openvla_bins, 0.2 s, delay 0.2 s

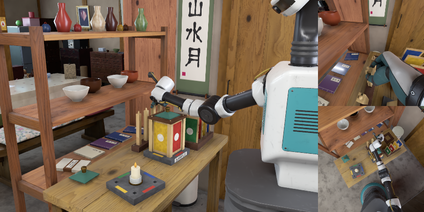R -27 -3 1570, -52 67 52, 52 -23 82, 6, tips 15 31 124, 16 60 125, 7 44 65, -10 40 58, -21 40 53. Base. Camera 640, 1 -96 -27

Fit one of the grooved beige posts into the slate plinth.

128 93 117 128 128 128 0 128 128 128 128 128 128 128 128 128 127 129 128 128 128 128 128 128 128
